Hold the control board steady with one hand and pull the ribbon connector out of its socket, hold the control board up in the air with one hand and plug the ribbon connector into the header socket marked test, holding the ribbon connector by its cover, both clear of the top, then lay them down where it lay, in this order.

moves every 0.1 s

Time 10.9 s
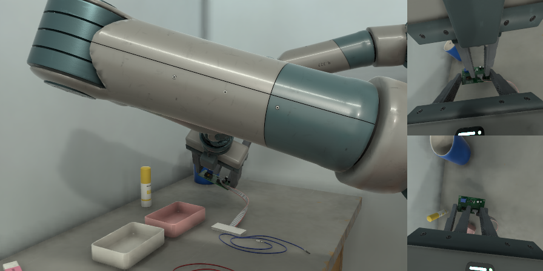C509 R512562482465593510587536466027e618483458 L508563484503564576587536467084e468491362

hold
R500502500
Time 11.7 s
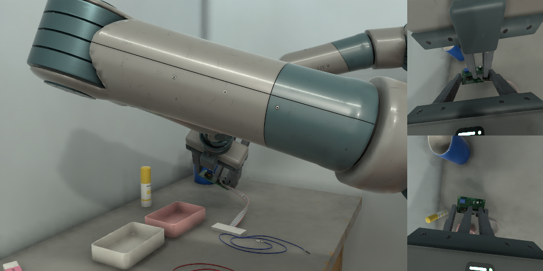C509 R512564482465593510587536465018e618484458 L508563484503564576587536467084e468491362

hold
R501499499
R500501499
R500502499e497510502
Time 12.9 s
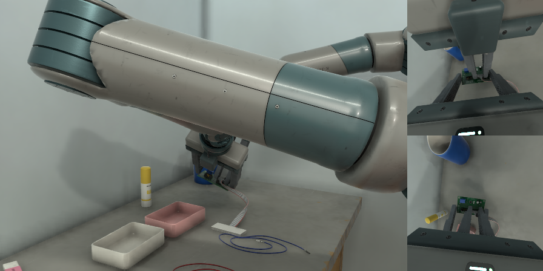C509 R511564482466593510587536465018e618486459 L508564484502565576587536467084e468491363

hold
hold
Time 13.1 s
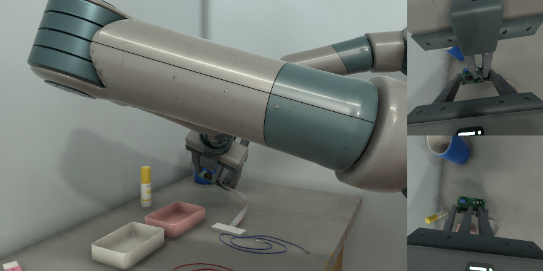C509 R511564482466593510587536465016e618486459 L508564484502565576587536467084e468491363

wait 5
R502498499 L502498499
R503496499 L502499499
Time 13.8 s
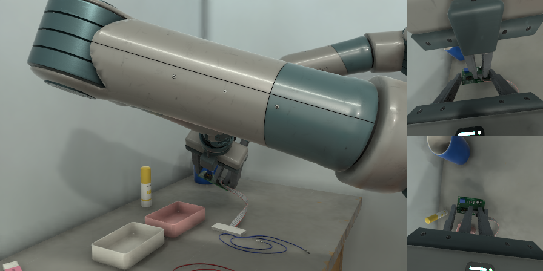C509 R512564482466593510587536465016e618486459 L508564484502565576587536467084e468491363

R503493498
R504491498 L501500499
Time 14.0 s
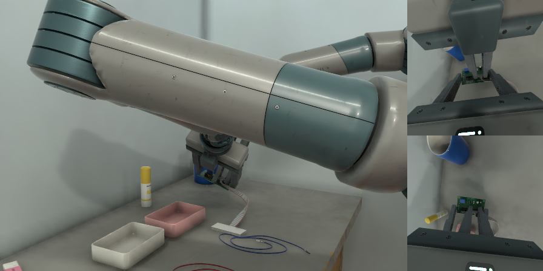C509 R512564482466593510587536465016e618486459 L509563484503564577587536467084e468491363

R504488498 L500501499
R505487497
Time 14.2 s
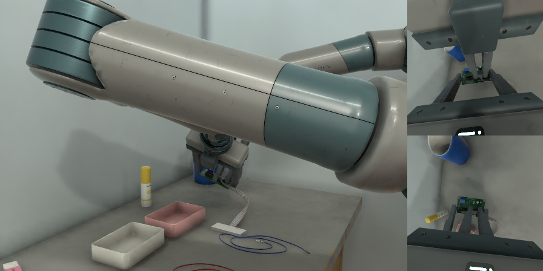C509 R512563482466593511587536465016e618485459 L509563484504564577587536466084e468491362

R504488498 L499503499
hold
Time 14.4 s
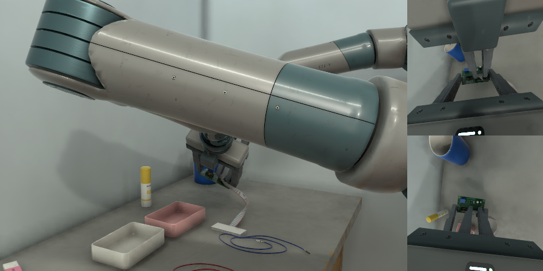C509 R513562482466593510587536465016e619484459 L509563484503564577587535467084e468491362

hold
hold
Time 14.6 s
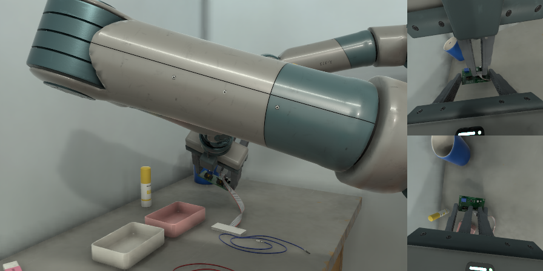C509 R513560482466593510587536465016e619483459 L508564484503564576587536467084e468491363

hold
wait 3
R501499498
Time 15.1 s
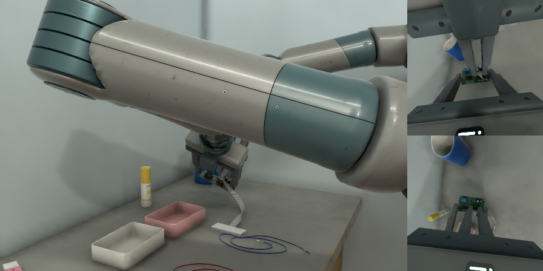C509 R513560482466593510587536465016e619483459 L508564484503564576587536467084e468491363

hold
hold
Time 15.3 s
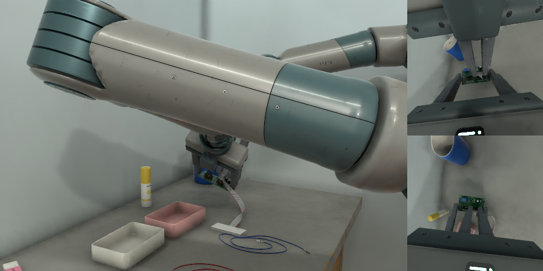C509 R513560481466593510587536465016e619483459 L508564484503564576587536467084e468491362

R502499499
hold
hold
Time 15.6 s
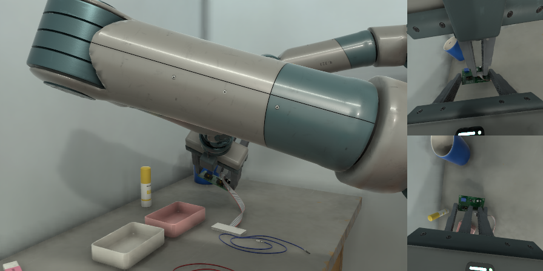C509 R513560481466593510587536465016e619483459 L508564484503564576587536467084e468491362

R502496499 L507498497
R502494499 L513498495
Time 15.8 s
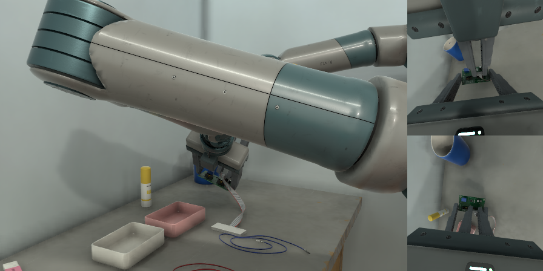C509 R513560481466593510587536465016e619483459 L509564484503564576587536467084e468491362

R503492499 L519498493
R503493499 L521498492
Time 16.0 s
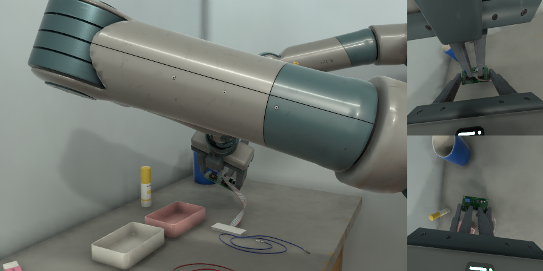C509 R513559481466593510587536465016e620483459 L512564483503564576587536467084e468491363

L519498493
R501498500 L514498495
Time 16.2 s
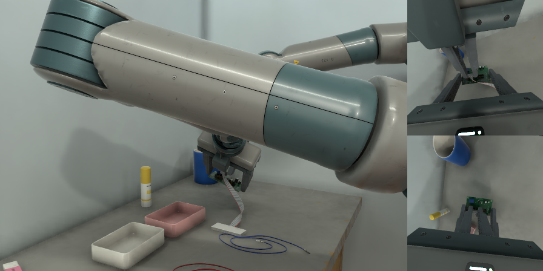C509 R513558481466593510587536465016e620482459 L515563482503564576587536467084e468491364

L508498497
hold
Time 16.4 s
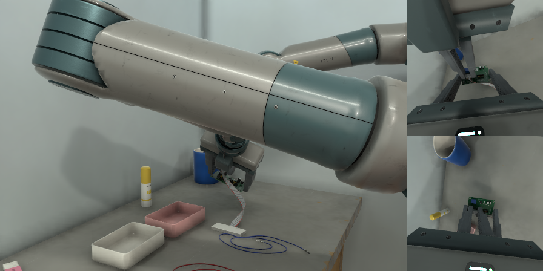C509 R513558481466593510587536465016e620482459 L516563481503564576587536467084e468491365

hold
hold
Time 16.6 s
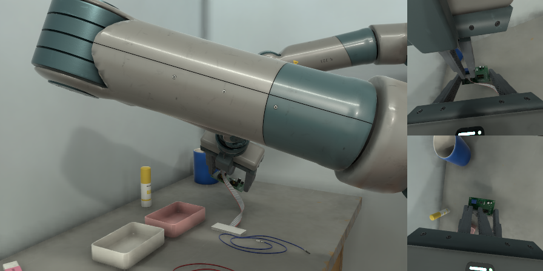C509 R513558481466593510587536465016e620482459 L516563481503564576587536467084e468491365

L502499499
hold
R501499499
R501500499
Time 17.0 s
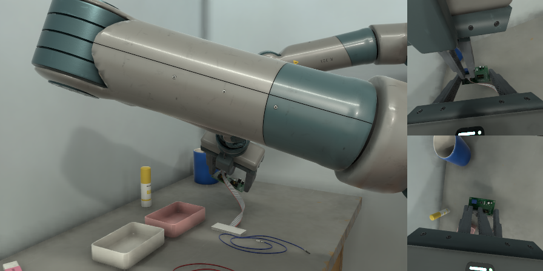C509 R513559481466593510587536465016e620482459 L517563481503564576587536467084e468491365

R500501499
R500503500
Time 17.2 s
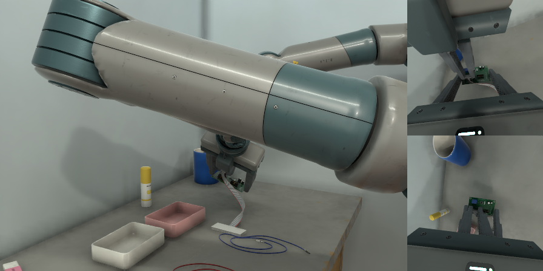C509 R513559481466593510587536465016e620483459 L517563481503564576587536467084e468491365

R500503500
R500503500
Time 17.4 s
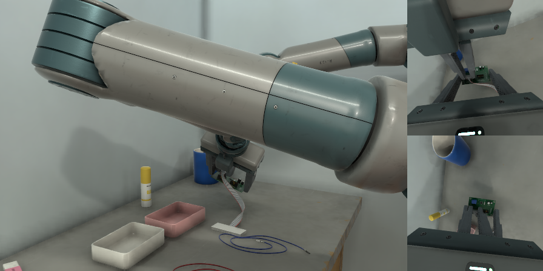C509 R513560482466593510587536465016e619483459 L516564481503565576587536467084e468491365

R500502500
hold
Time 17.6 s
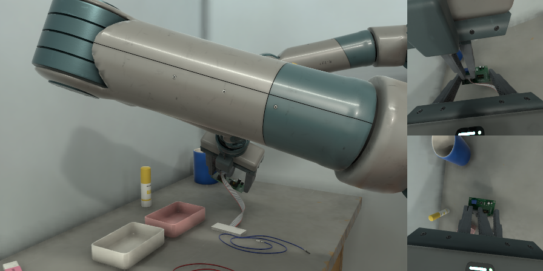C509 R513560482466593510587536465016e619483459 L516564481503565576587536467084e468491365

hold
R500502500
R500503501
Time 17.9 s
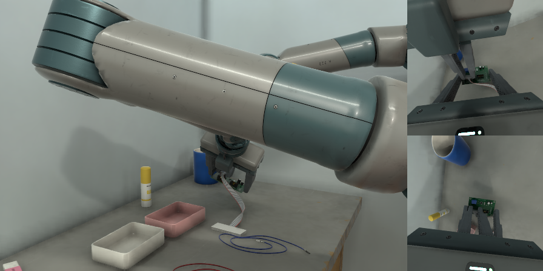C509 R513560482466593510587536465016e619484459 L516564481503565576587535467084e468491365

R499504501
R499504501 L502496499501500501500
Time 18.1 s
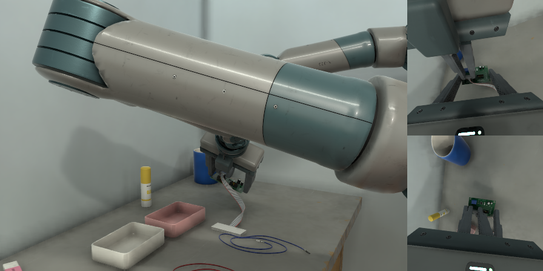C509 R512560482466593510587535465016e619484459 L516564481503565576587535467084e468491365

R499504501
hold
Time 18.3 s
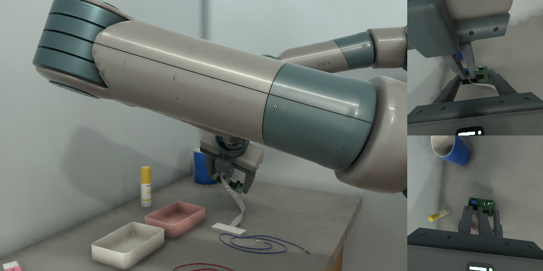C509 R512561482466593510587535465016e619484459 L516564481502565576587536467084e468491365

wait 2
R500504500
R499505500
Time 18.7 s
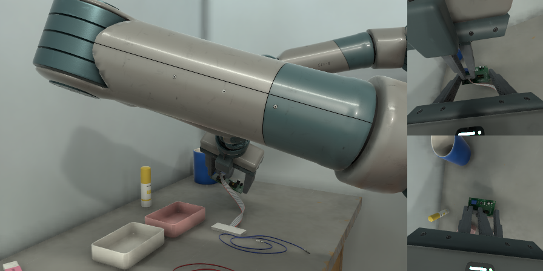C509 R512561482466593510587535465016e618485459 L516564481502565576587536467084e468491365

R499507500
R499507501
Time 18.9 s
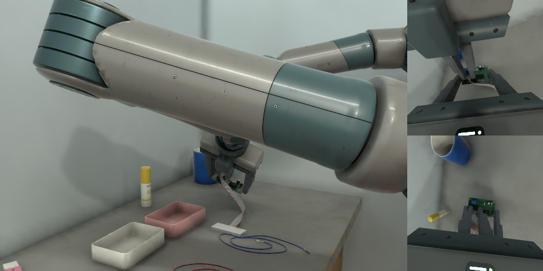C509 R512561482466593510587535465016e618485459 L516565481502565576587536467084e468491365

R499507501
hold
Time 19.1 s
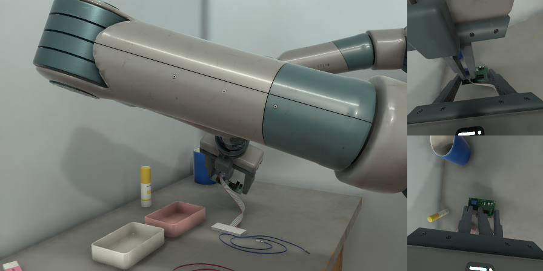C509 R512562482466593510587536465016e618485459 L516565481502565576587536467084e468491366

hold
hold
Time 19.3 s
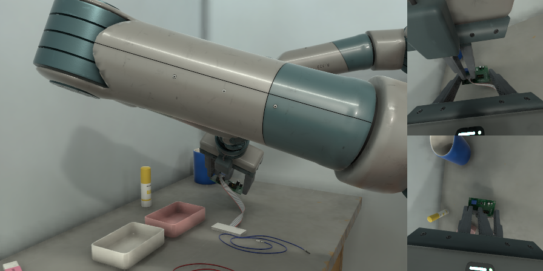C509 R512562482466593510587535465016e618485459 L516565481502565576588536467084e468491366

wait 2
R499505500
R499506500
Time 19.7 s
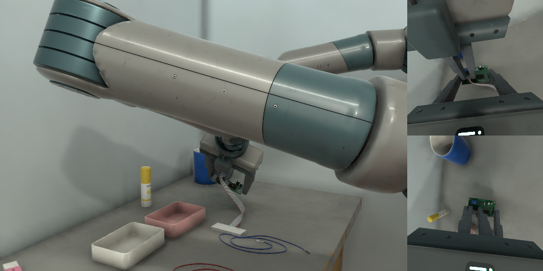C509 R512562482466593510587535465016e618485459 L516565481502565576588536467084e468491366

hold
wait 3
R498506501
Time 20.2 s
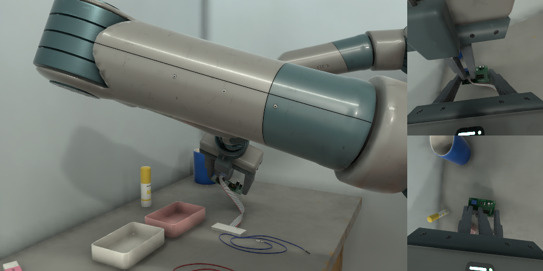C509 R512562482466593510587535465016e618485459 L516565481502565576588535467084e468491366

R498507501
hold
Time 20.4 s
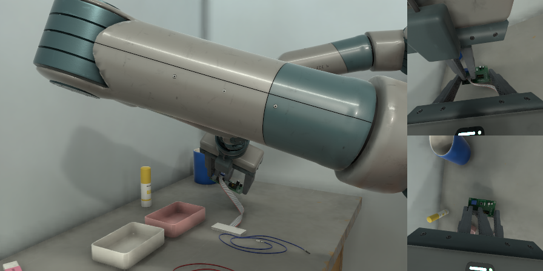C509 R511562482466594510587535465016e618486459 L516565481502565576588536467084e468491366

R499505501501500501500
hold
hold
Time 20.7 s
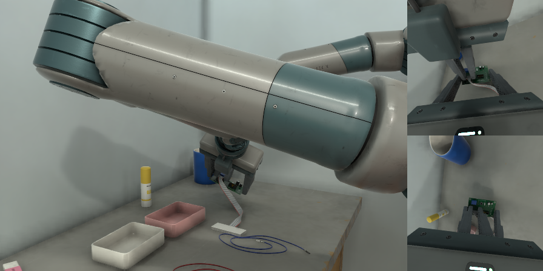C509 R511563482466593510587536466016e618486459 L516565481502565576588536467084e468491366

hold
R502498499
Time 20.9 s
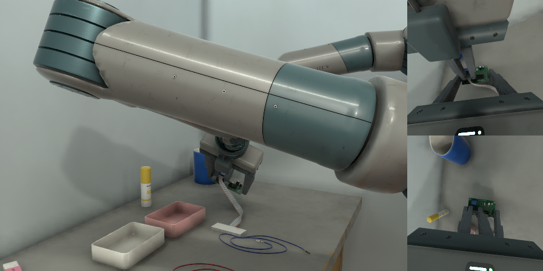C509 R511562482466593510587536466016e618486459 L516565481502565576588536467084e468491366

R504493498
R505491498
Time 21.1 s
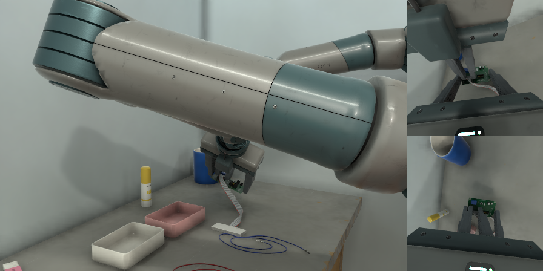C509 R512561482465593511587536466016e618485459 L516564481502565576587536467084e468491365

R504492498
R502496499
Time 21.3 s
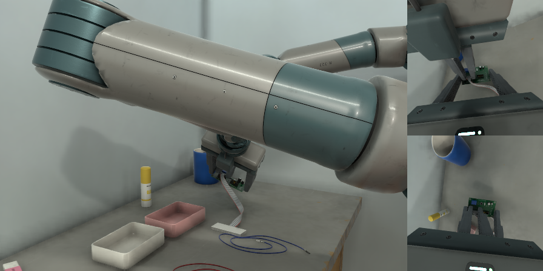C509 R512560482465593511587536466016e619484459 L517563481502564577587537467084e468491365

R501499499500499500510
R501500499500500500506
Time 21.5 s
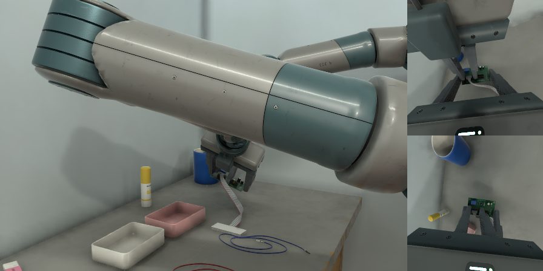C509 R512561482465593510587536466026e619484459 L516563481502564577587536467084e468491365

hold
R501499499500500500500 L502499499
R502497499
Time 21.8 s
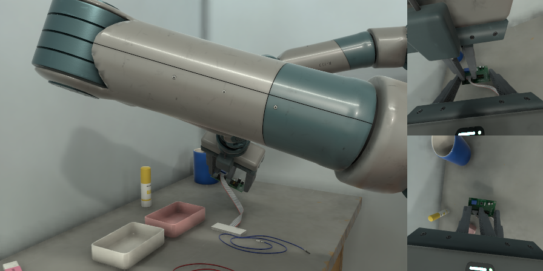C509 R512561482465593511587536466022e619484459 L516563481502564577587536467084e468491365

R504489498
R507479498
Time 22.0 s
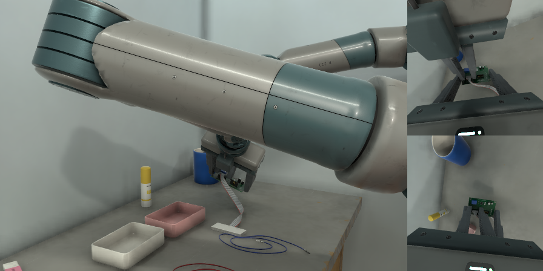C509 R512560482465593510587536466022e619484459 L516563481502564577587536467084e468491365

R509465497 L498503500499500497500
R510454496 L495508501498500494500
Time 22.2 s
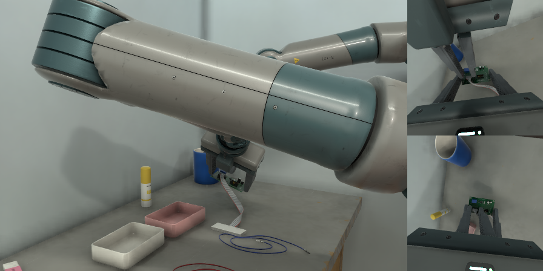C509 R514556481466593510587536466022e621481459 L516563481502564577587536467084e468491365

R508451497 L489512503497500490500
R506455498 L483514506496500488500
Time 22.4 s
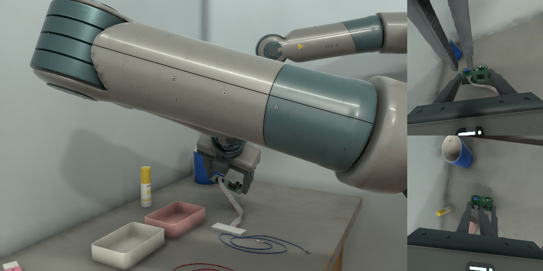C509 R515547481465593511587536466022e622477458 L515566482506565575589531466084e468492364

R504466498 L479515507496500486500
R503476499 L478515507496500486500e502494502
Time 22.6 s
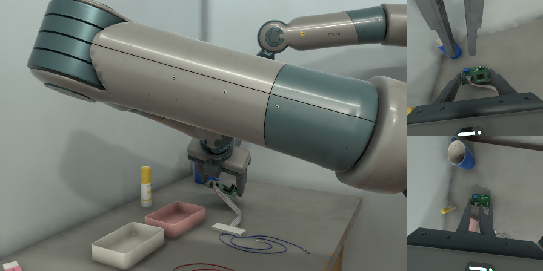C509 R516541481465593511587536466022e623474457 L511569483511567573591522465084e468492363

R502486499 L480515507497500486500e504489507
L483515505497500487500e508482514
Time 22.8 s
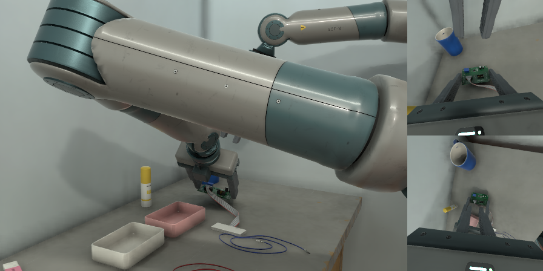C509 R516538481465593510587536466022e623473457 L508572484517567572593514465084e468490363

Re496500496 L488515504497500489500e508483517
L491512503498499492500e506489515
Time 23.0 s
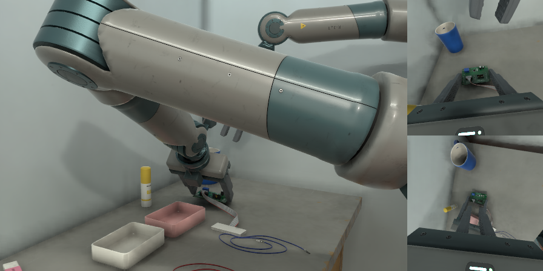C509 R516538481465593510587536466022e623473456 L505575485523567570593506464084e470487366

L495509502499499495500e502500511
L498506500499499497500e498508504
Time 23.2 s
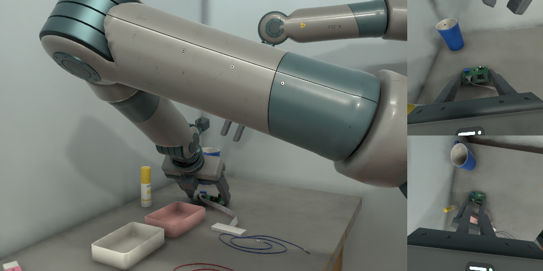C509 R516537481465593510587536466022e623472456 L504577485525567570593502465084e470486368

Le497510500
Le497508499
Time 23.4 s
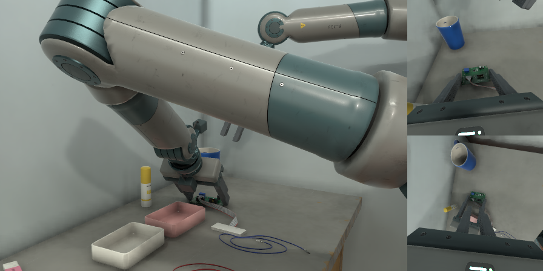C509 R516538481465593510587536466022e623472456 L504577485525567570594501465084e470487368

Le498506500
Le499504501
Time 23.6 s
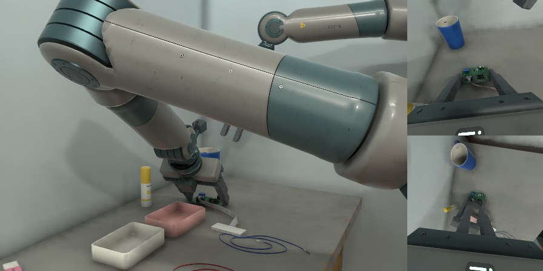C509 R516537481465593510587536466022e623472456 L504577485526567570594501465084e470488367

Le499503501
Le499504501
Le499503501
